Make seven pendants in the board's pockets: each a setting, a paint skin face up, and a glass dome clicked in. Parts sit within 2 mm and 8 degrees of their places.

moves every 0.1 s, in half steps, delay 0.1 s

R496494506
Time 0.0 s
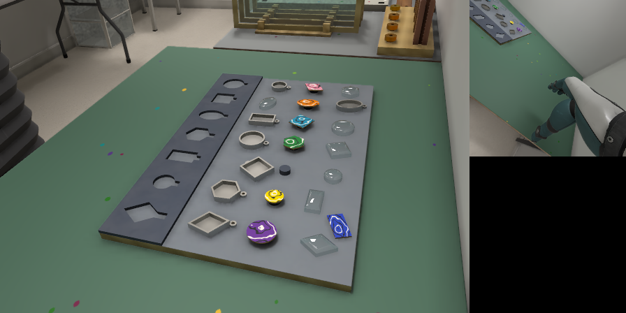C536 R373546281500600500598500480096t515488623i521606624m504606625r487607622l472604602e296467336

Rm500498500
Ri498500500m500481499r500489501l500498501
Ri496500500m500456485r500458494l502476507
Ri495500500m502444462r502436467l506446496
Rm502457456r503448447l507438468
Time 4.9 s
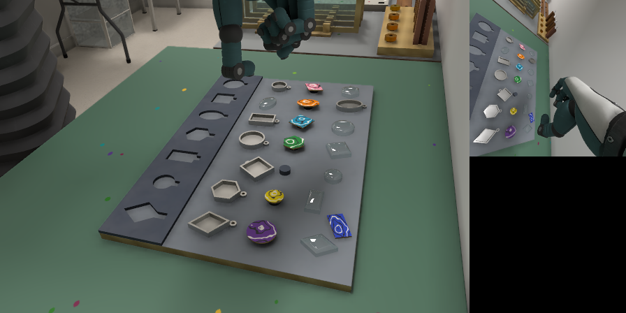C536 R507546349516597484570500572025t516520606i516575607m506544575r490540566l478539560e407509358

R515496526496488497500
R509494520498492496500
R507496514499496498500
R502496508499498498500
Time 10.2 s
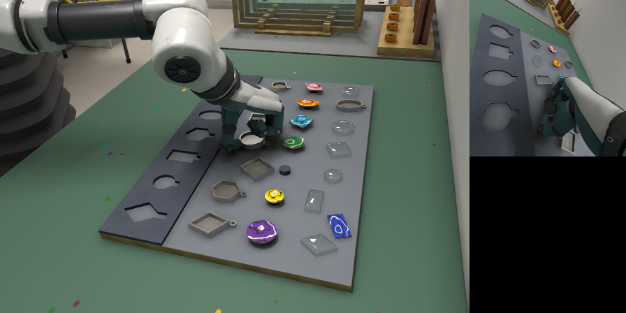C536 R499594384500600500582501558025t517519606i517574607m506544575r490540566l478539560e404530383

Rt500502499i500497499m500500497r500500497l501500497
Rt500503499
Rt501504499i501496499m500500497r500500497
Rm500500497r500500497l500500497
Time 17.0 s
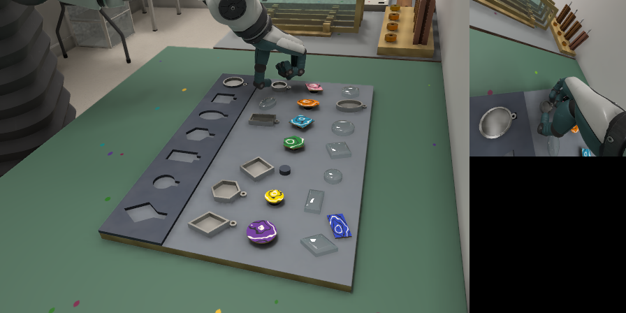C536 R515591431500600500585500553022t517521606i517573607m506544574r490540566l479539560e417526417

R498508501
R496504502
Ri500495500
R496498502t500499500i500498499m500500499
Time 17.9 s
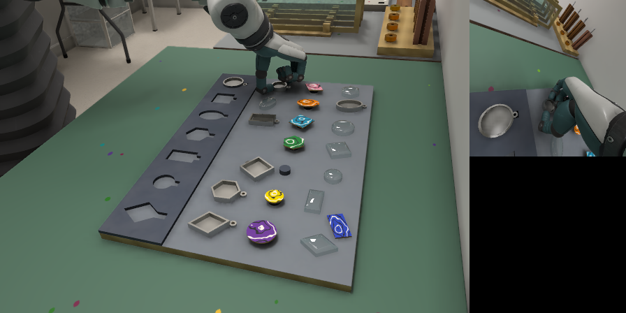C536 R515594431500600500584500554015t517525606i517567607m506544571r490540563l479539557e418525417

R498494501m500500497r500500497l500500498
R498488501m500500497r500500497l500500498
R497476499
R494466496m500500497r500501498l500501498
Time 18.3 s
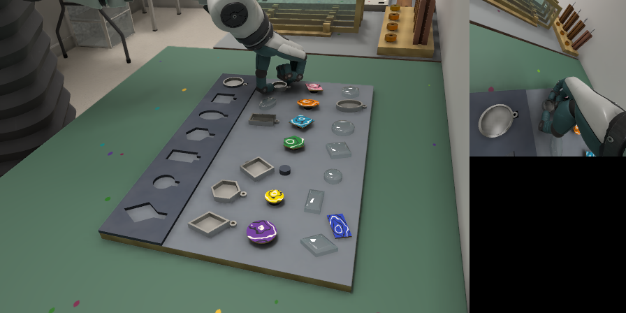C536 R515593431500600500584500554015t517526606i517567608m506544567r490540559l479540554e418526417

R486462485
R476468467
R461478446500502500500m500501499r499501499
R446488424500504500500
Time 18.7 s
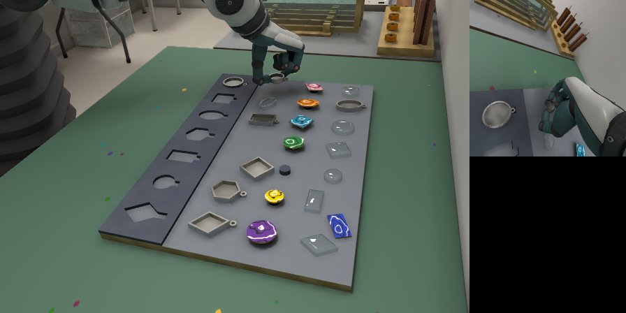C536 R512587427500600500584500553015t517526606i517568608m506544565r491541558l479541553e414529414

R437494410500504500500
R432496404500504500500
R433496406
R434498407501504502500
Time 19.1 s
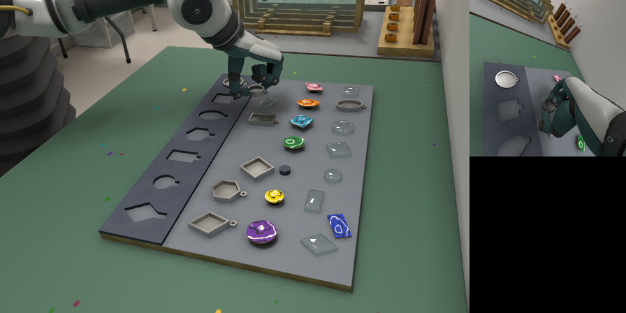C536 R501586410501600500586500551015t517526606i517568608m506545564r490542557l478541553e401536400

R435498405
R436496407500504500500
R436496407500504500500
R433496406500504500500
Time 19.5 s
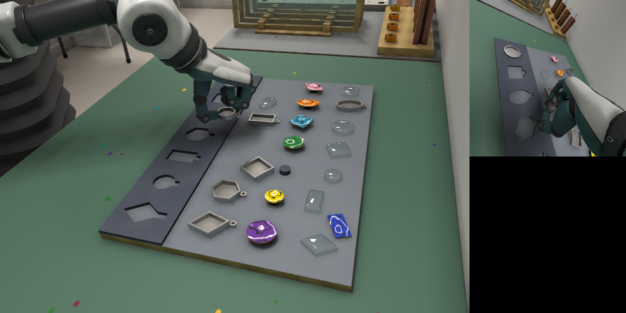C536 R486586389500600500587500549015t517526606i517568608m506545564r490542557l478541553e384535374

R435496405500504500500
R435496405
R441498413500504500500
R451502430
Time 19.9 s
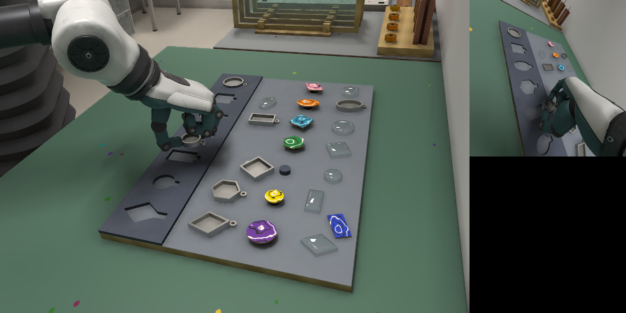C536 R473586370501600500588500547015t517526606i517568608m506545564r490542557l478541553e372522353

R463504451
R478508468
R488508484
hold
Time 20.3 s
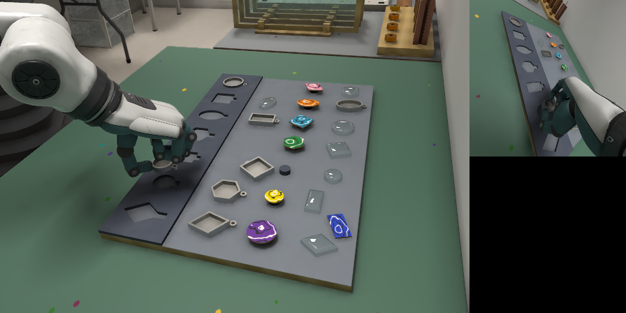C536 R466588361501600500589499546015t517526606i517568608m506545564r490542557l478541553e369515346

R498500501
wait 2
R499498503
hold
R501500502
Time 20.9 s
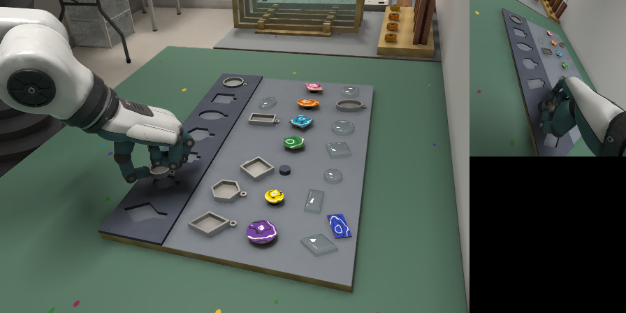C536 R466588360501600500589499546015t517526606i517568608m506545564r490542557l478541553e369515346

hold
hold
hold
R504506503
R504516503
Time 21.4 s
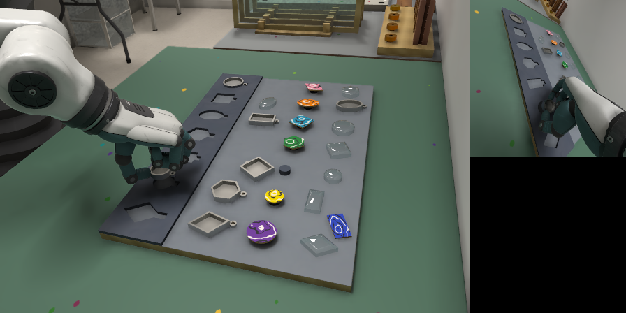C536 R466589360501600500589500546015t517526606i517568608m506545564r490542557l478541553e369516347

R504520503
R501514502
R501506502
R499502503
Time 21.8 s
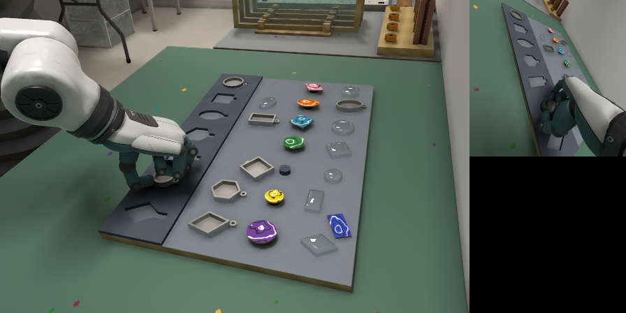C536 R467592360500600500589500546015t517526606i517568608m506545564r490542557l478541553e370519350

R497500504
R495500504t501502500i501497499
R495498503t500501500i500499500
Rt500499500i500501500
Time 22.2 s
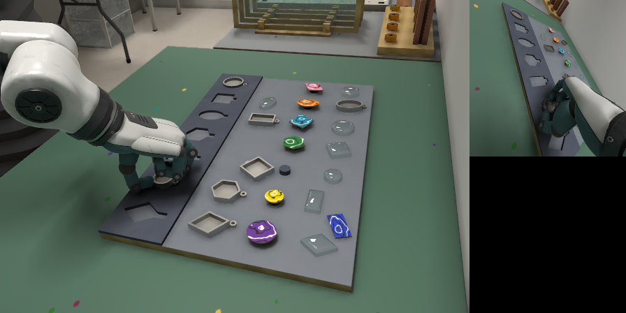C536 R466593361501600500589499546015t517526606i517567608m506545564r490542557l478541553e369519350

Rt499497499i499503500
Rt499496500i499504500
hold
hold
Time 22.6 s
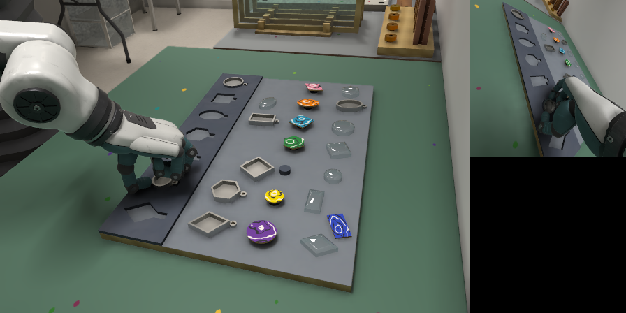C536 R466593360501600500589499546019t517523606i517570607m506545564r490542557l478541553e369519350

hold
Ri500502501
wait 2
R500492504
R502484504
R503474501499502503500m500500502r500500501l500500501
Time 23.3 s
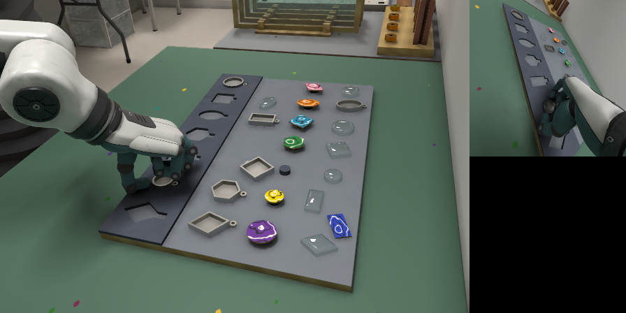C536 R466592361501600500589499546022t516522607i517573608m506545564r490542557l478541553e369519349

R508468498t500496500i500503500m500499505r500498503l500499504
R523470493500506500500m500500506r500499506l500499503
R545478487500512500500m500500506l500500503
R568488479500520500500i500501499m500500505r500500504l500500502
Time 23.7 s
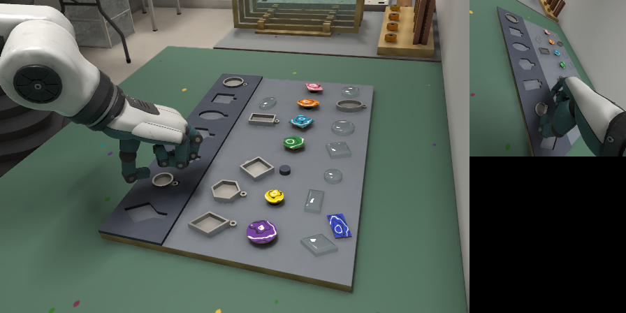C536 R469587359500600500590500543027t516518607i517575608m506544569r490540562l478540556e370516347

R585494475500524500500m500499504
R580500477499522498500r500500502l500500502
R565502482499516498500r500500502l501500501
R541506489497512499500l501500501
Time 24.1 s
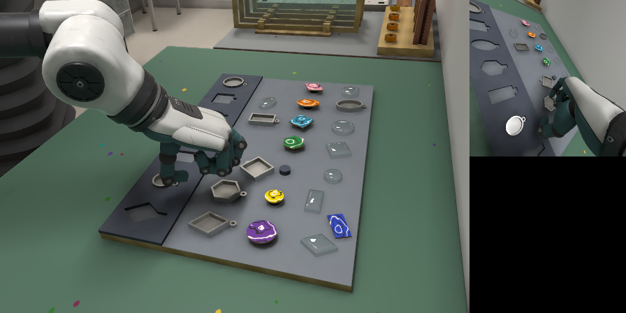C536 R486587354500600501596500528027t516518607i517576607m506543574r490540565l478540558e385524358

R523508493
R508508498500504500500l500499501
R502502499
hold
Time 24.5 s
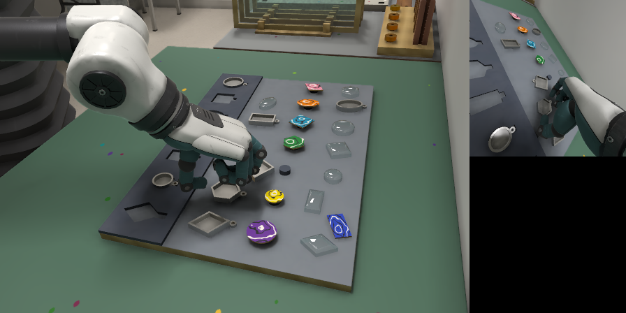C536 R489589353500600500597500525027t516518607i517576607m506543574r490540566l478539559e389525362

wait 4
R498494501
hold
hold
hold
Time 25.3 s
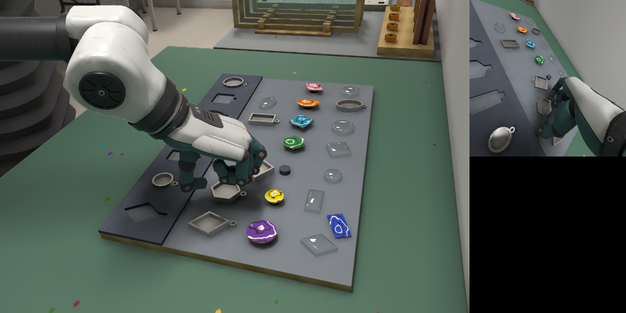C536 R489589353500600500597500525027t516518607i517576607m506543574r490540566l478539559e389525362

R501508502
R504518503
R502522504
R500514504t500505500i500495500
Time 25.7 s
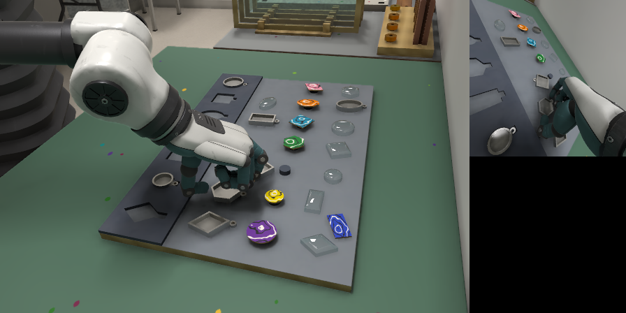C536 R489591353500600500597500525027t516518607i517576607m506543574r490540566l478539559e390526363

R499508503
R499504503i500495500
R498500501i500495500
Rt500499500i500499500l501500500
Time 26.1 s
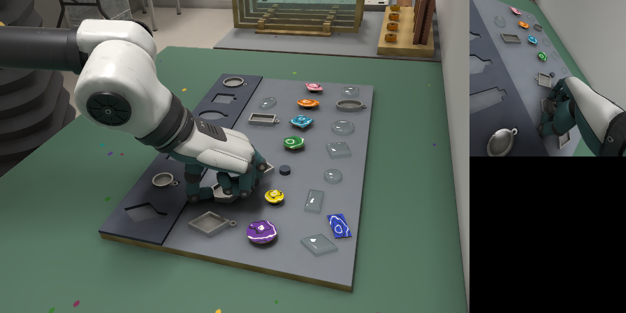C536 R490594353500600500597500525021t516522607i517571607m506543574r490540566l478539559e391526365

R498498501498500501500t500501499i500497499m500500497r500500497l501501498
Rt500502499
Rt501504499i501496499m500500497r500500497l501500497
Rm500500497r500500497l500500498
Rm500500497r500500497l500500498
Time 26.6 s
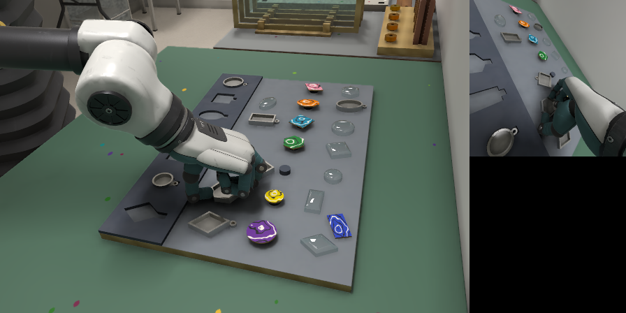C536 R489594353500600500597500525020t517522606i517570607m506543571r490540563l479540557e391526365

R499492503t500503499i500496499m500500497r500500497l500500498
R499486503m500500497r500500497l501501498
R497476504
R496466506m500500497r500501498l500501498
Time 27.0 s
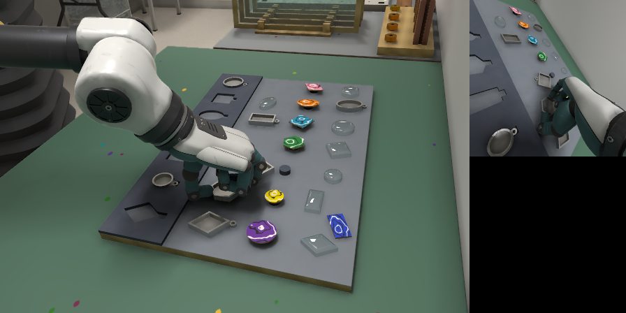C536 R489592353500600500597501525020t517522606i517570607m506543567r490540559l479540554e391526364

R493464517
R487468533
R480478551500502500500i501495499m500501499r500501499
R474488572
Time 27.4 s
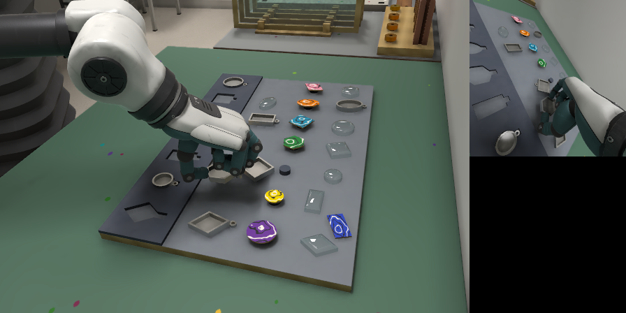C536 R488587357500600499597500525020t517522606i517570607m506543565r490541558l478541553e388526362

R470496585500504500500
R470498590
R468496591500504500500
R468498591
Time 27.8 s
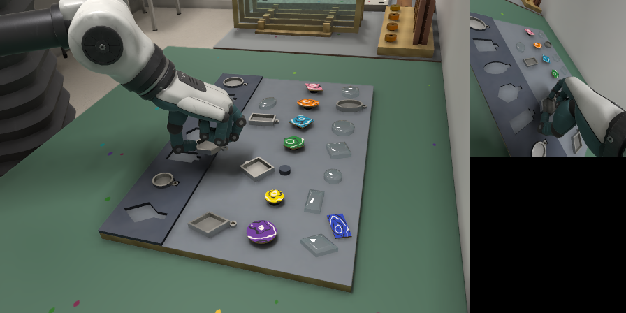C536 R483586373500600499597500523020t517522606i517570608m506544564r490541558l478541552e380531366

R471500583500502500500
R477502568500502500500
R484504550
R489508532
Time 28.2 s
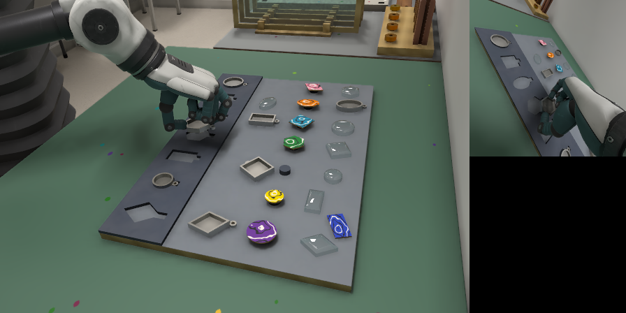C536 R477587389500600499598500521020t517522606i517570608m506544564r490541558l478541552e374540379

R493508517
R496506506
hold
hold
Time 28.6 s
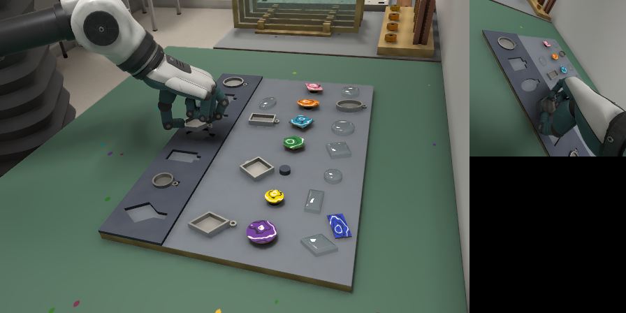C536 R476588391500600499598500521020t517522606i517570608m506544564r490541558l478541552e373541381

hold
R501506502
R503516501
R501520502502500499500
R501514502
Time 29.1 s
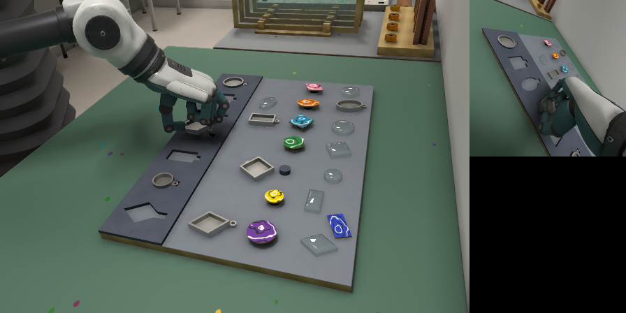C536 R477591391500600499598500521020t517522606i517570608m506544564r490541558l478541552e374541382

R498508501
hold
R497498504
R495498504t499502500i500496499r500501500
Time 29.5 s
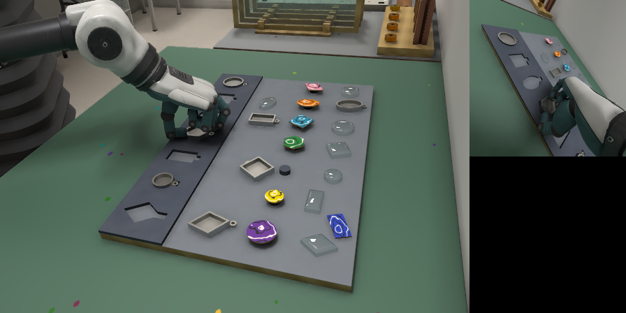C536 R477593391500600500598500521020t517522606i517570608m506544564r490541558l478541552e373541382

R495498504t500501500i500499500r500501500
Rt500499500i500501500r500499500
Rt500496500i500503500r500499500
Rt499496500i500504500
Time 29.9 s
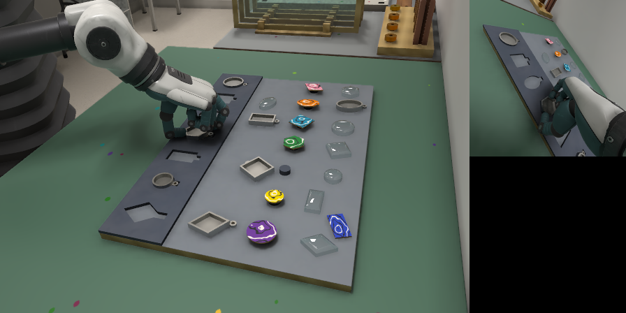C536 R476593391500600500598500521021t517522607i517571608m506544564r490541558l478541552e373541382

Rt500497500
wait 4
Ri500502501
hold
R501500502
Ri499501500
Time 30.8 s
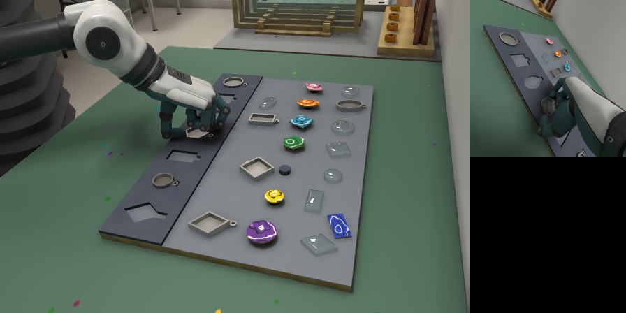C536 R476593391500600500598499521027t517518607i517575608m506544564r490541558l478541552e373541382

R501500502
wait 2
R501492502i500501501
R501484502
R503474501m500500502r500500501l500500501
R506468499498502501500t499502500i500499500m500499510r500499508l501498507
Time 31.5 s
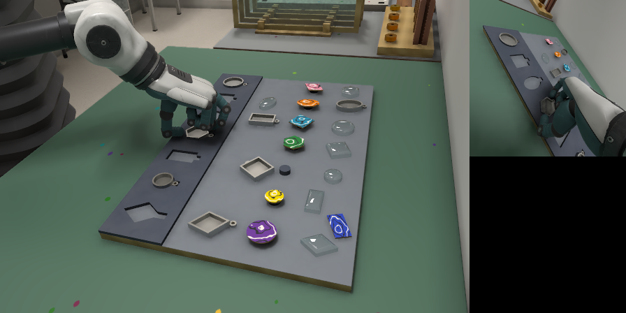C536 R477591392500600500598500521027t517518607i516576608m506544564r490541558l478541552e373541382

R522470494498506501500t499503499i500497498m500499509
R541476489500512500500i500497499m500500507
R565488482500518500500
R580494477500522500500t501503499i501496499m500500498r500501498l500501498
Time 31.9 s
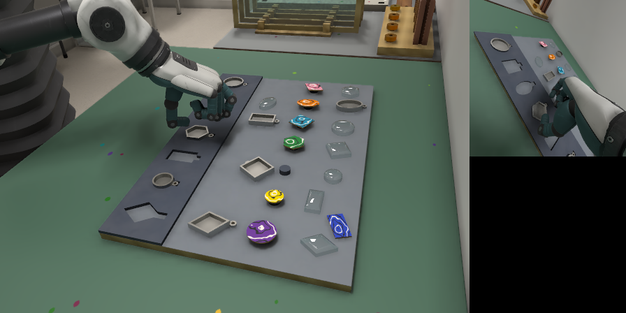C536 R482586389500600500599500515023t516521606i517573607m506544573r490540566l479539559e380540383

R588496476500524500500t500499500i500499500m500500501r499500500l499500500
R589496473499524498500t500502500i500497499m500500499r500500499l500500499
R587496474499524498500t500499501i499502501m500500502r500500502l500500501
R585498473499524498500
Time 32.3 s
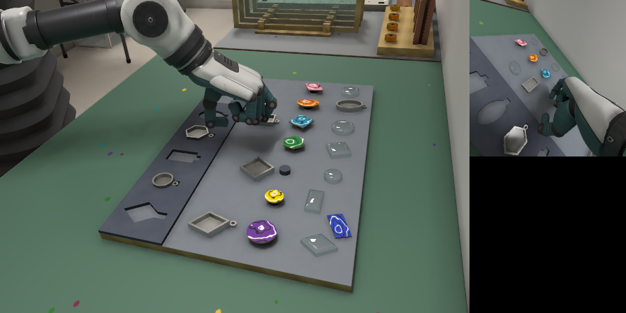C536 R500586384500600500600500499020t516522606i517571607m506544573r490540565l478539559e398536390

R574498478499522498500r500500501l500500501
R558502483497518499500i500501500
R537506489497512499500
R521508492
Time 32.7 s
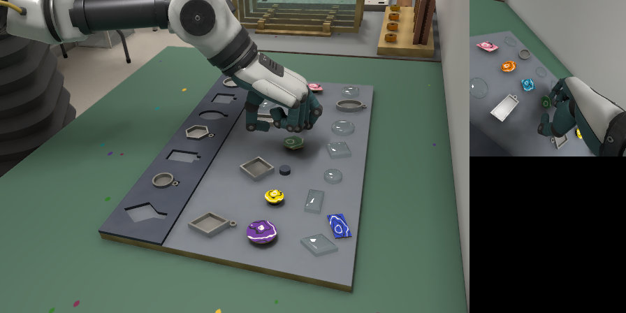C536 R514587379500600500599500486022t516521606i517573607m506544574r490540566l478539559e412529395

R507506497500502500500
R501500502500502500500
R499498503
hold
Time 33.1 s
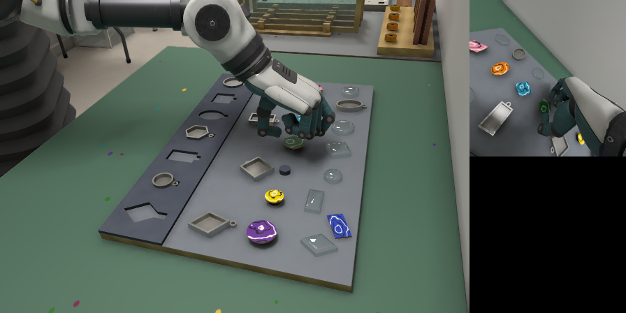C536 R516589378499600500599501484022t516521606i517573607m506544574r490540566l478539559e414527396

hold
hold
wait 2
R494494501
hold
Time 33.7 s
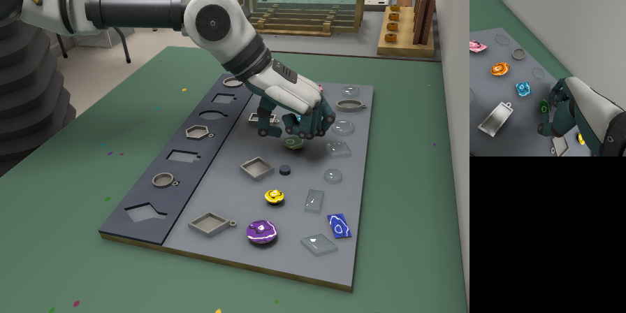C536 R516589379500600500599500483022t516521606i517573607m506544574r490540566l478539559e414527396

hold
hold
R500504500
R500512500499498498500
R501514502
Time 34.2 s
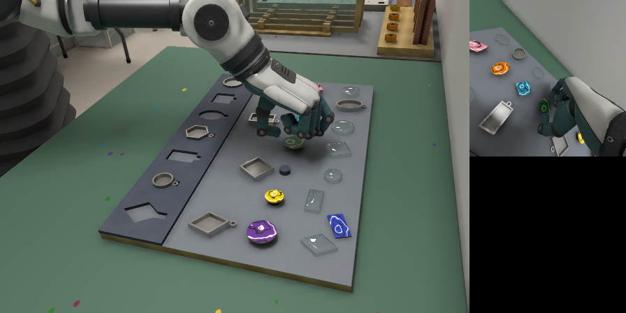C536 R516590378500600500599500483022t516521606i517573607m506544574r490540566l478539559e414527396

R499510503t501505500i501495500
R499504503
R496504502
Rt500501499m500500499r500500499l501500499
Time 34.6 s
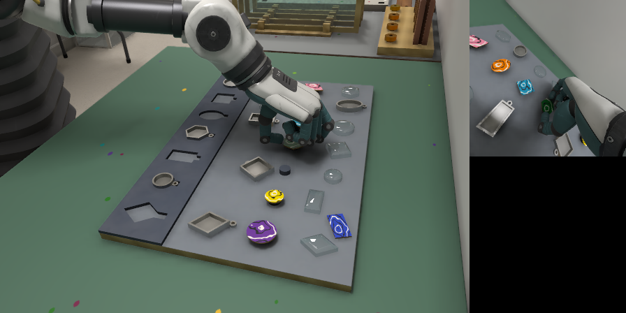C536 R516592378500600500599500484017t517524606i517569607m506544574r490540566l478539559e415527397

Rt500501500m501500500r500500501l501500500
Rt500499500i500498500m500500499r500500499
Rt500500501i500499500m500500501r500500501l500500501
Rt500501500i500498500m500500499r500500499l500500499
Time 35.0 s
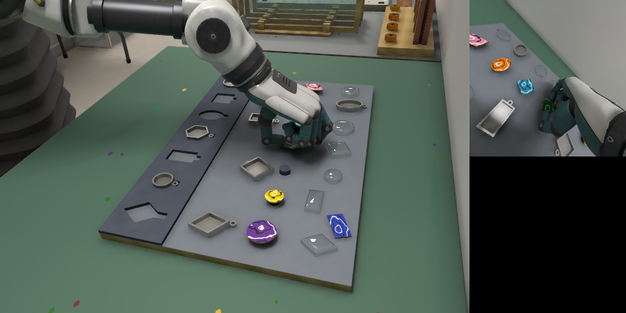C536 R516593378500600499599500484015t517526606i518568607m507544574r490540566l479539559e415527397

Rt500502499i500498499m500500497r500500497l500500498
Rt500502499
R498492501m500500497l500500498
R498486501i500501500l500501499
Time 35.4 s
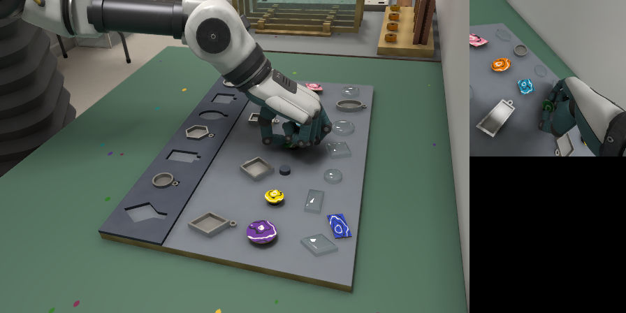C536 R516593378500600499599500484013t517527606i518566607m506544572r490540564l479539558e415527397

R496476502i500501501
R492470502500498500500m500500501
R481468507500496500500r500500501l500500501
R466472512500492500500t500499500
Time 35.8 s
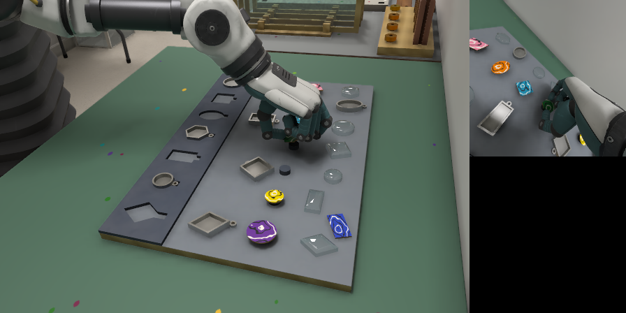C536 R516590378500600499599500485012t517528606i518567607m506544570r490540563l479540557e413528396

R444482518500486500500m500500501
R426490522500480500500
R411496527500476500500m500500501r500500501
R408498530501476502500
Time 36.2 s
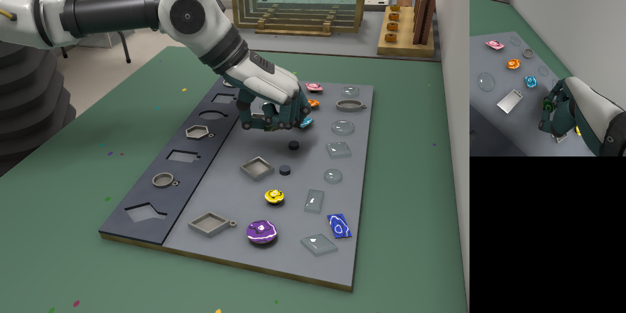C536 R506586381501600499600499493013t517527606i518567608m506544572r490540564l479540558e402534391

R408496530503476501500m500500501l500499501
R410496530503476501500
R415500527500478500500
R432502524500482500500
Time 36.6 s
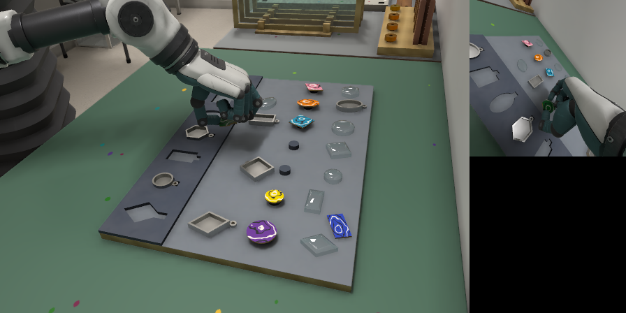C536 R488586387500600500600500510013t517527606i518567608m506543573r490540565l478539558e384539384

R449504518501486502500
R468508511501490502500
R486508507
R495506504
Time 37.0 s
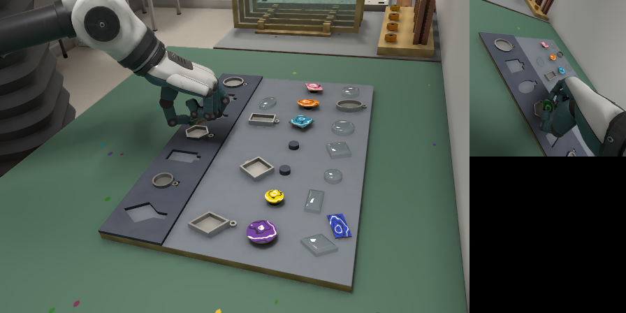C536 R477587391500600500598500520013t517527606i518567608m506543573r490540565l478539558e374540380

R499502503i500501500
R498500501
hold
hold
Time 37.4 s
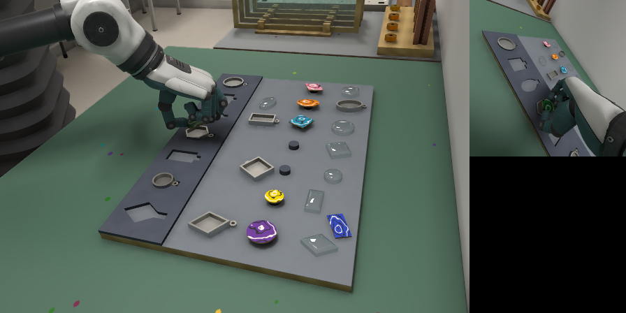C536 R476588391500600500598500520014t517527606i518567608m506544573r490540565l478539558e373540381

hold
hold
Ri500499500
R501498502
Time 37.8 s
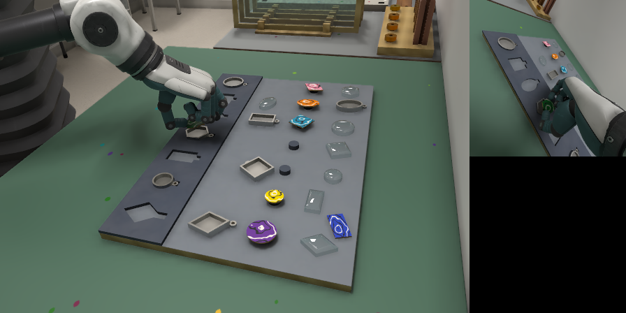C536 R476588391500600500598500520014t517527606i518568608m506544573r490540565l478539558e373540381

hold
R501498502
hold
hold
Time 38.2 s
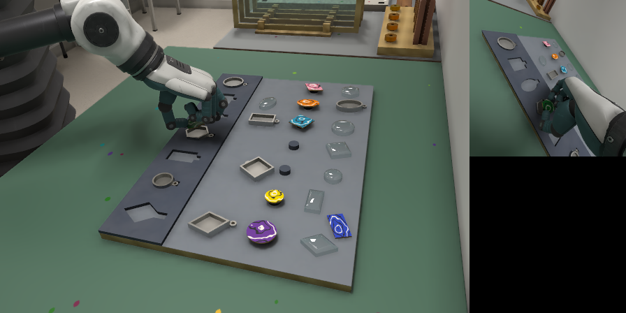C536 R477588391500600500598500520013t517527606i518567608m506544573r490540565l478539558e373540381

hold
R499504503500514500500
R499510503500526500500
R499512503500522500500
R499508503
